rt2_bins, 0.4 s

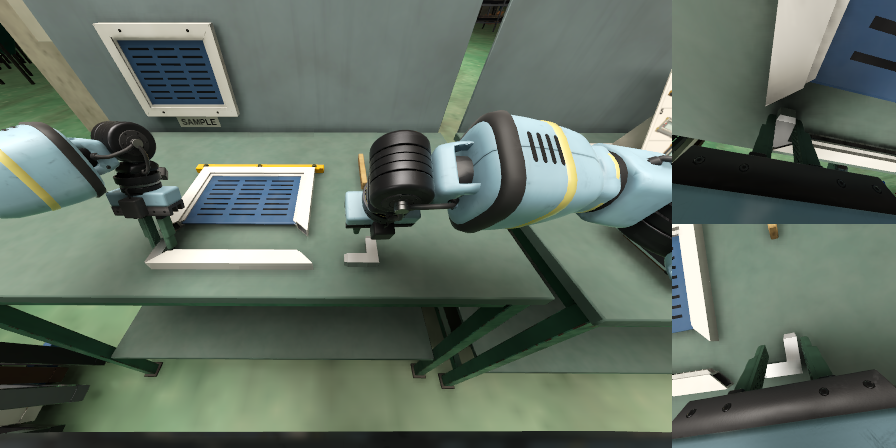R 514 -70 73, 43 1 -90, 3 -100 0, 46. L 519 379 21, -36 1 -93, -1 -100 0, 23. Base. Head 0 47. Camera 211 0 408, 68 0 -73, 0 -100 0

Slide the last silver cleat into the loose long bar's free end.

0 129 124 128 128 129 122 149 128 128 128 128 128 128 225 128 128 128 128 128
